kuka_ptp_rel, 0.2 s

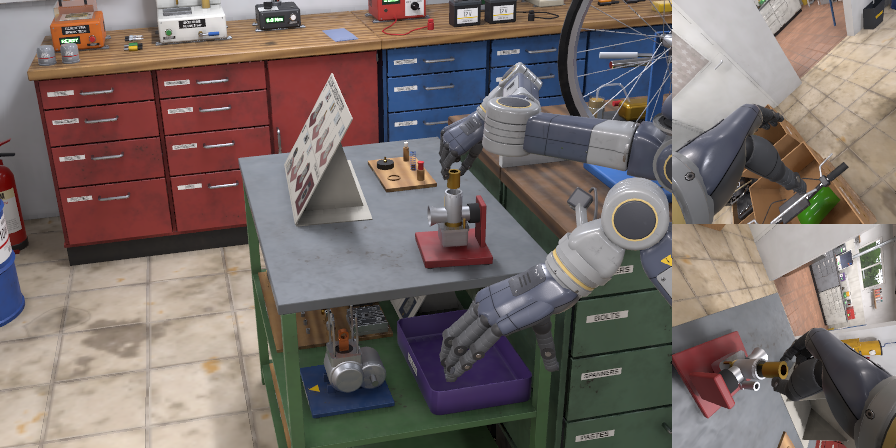R joints 39 95 93 72 -53 -96 -136, 335 -688 195, 13 -39 -91, 95 32 0, 13, tips 16 27 124, 16 66 125, 6 44 67, -10 41 60, -21 40 54. L joints 39 78 -43 93 59 -98 24, 556 199 321, 5 -8 -100, -98 19 -6, 96, tips 15 12 123, 21 -106 124, 4 -106 125, -13 -107 122, -28 -104 102. Torso joints 553. Base. Camera 873 1006 900, -14 -90 -42, -98 18 -4

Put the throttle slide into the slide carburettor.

R: GRIP(0.0)
